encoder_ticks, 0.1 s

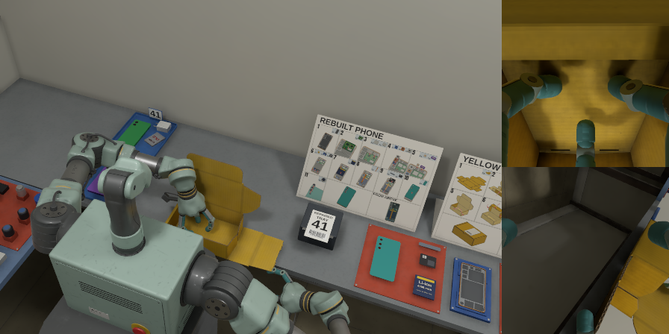R joints -9 61 -22 105 -74 58 80, 319 -235 773, 16 88 -46, 23 41 88, 118, tips 0 -70 148, 57 33 147, -57 32 147. L joints 75 27 -95 108 -128 83 88, 436 36 821, 0 -22 -97, 86 49 -11, 46, tips 0 30 146, 27 -16 146, -27 -15 146. Torso joints 360. Base. Camera -510 -423 2151, 68 21 -71, 35 -93 6
1943,2738,1793,3242,1209,2709,2956,118,0,-70,148,57,33,147,-57,32,147,2904,2359,967,3274,587,2993,3048,46,0,30,146,27,-16,146,-27,-15,146,360,0,0,2048

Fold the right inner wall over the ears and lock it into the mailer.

1978,2767,1791,3279,1204,2725,2992,115,0,-67,147,55,32,147,-55,32,147,2892,2353,963,3259,584,2984,3043,47,0,31,147,27,-16,146,-27,-15,146,360,0,0,2048
